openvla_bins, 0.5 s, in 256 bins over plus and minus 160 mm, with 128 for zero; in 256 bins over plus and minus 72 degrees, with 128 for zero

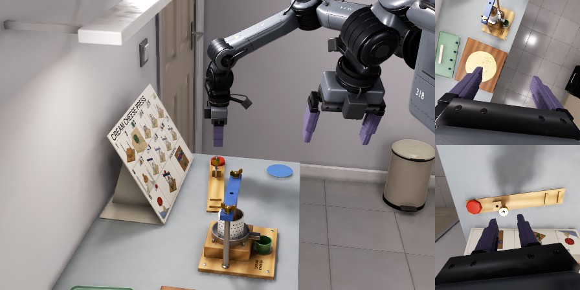R 1 -17 1758, -3 90 44, 4 44 -90, 38. L 211 -20 977, -9 69 72, 100 4 8, 94. Base. Camera 907, 3 -90 -44

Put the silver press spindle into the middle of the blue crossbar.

126 146 146 128 128 128 104 128 128 128 128 128 128 255 128 128 128
